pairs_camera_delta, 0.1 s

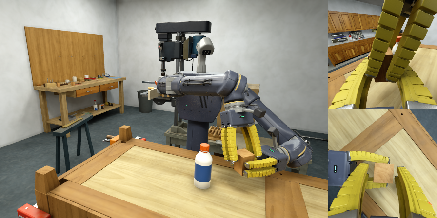R 252 155 660, 12 98 -12, -94 8 -33, 70. L 242 176 660, -94 8 -34, -35 -26 90, 41. Camera 1502, 2 -96 -27

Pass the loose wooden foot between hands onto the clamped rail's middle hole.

R: position x=-2 y=-14 z=+2 grip=-1 | L: position x=+0 y=+0 z=+0 grip=-12
